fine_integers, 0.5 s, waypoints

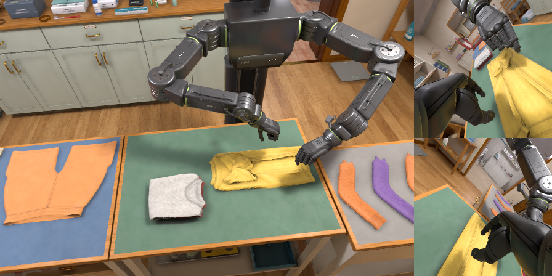R 447 -24 901, 7 3 -100, 8 100 4, 19, tips 13 17 104, 13 62 105, 5 36 62, -8 34 56, -18 33 50. L 569 71 903, 13 -15 -98, -16 97 -17, 19, tips 13 -17 104, 13 -61 105, 5 -36 62, -8 -34 55, -18 -33 50. Base. Camera 1080 -286 1695, -64 3 -77, 9 99 -4
44688,-2401,90085,1308,30689,542,1894,1272,1741,10432,1282,6153,10536,515,3636,6239,-825,3367,5583,-1821,3275,4966,56868,7143,90273,-2595,29990,-2510,1894,1293,-1729,10443,1286,-6149,10499,491,-3617,6225,-835,-3384,5541,-1812,-3266,5031,0,0,0

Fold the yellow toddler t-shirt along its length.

45185,11315,85314,572,30373,-794,1857,1223,1723,10495,1215,6112,10572,526,3654,6163,-826,3371,5599,-1774,3303,5049,57634,12213,85515,-345,29545,-2098,1908,1289,-1777,10477,1278,-6153,10495,527,-3648,6240,-830,-3360,5617,-1784,-3284,5056,-1,-15,-2
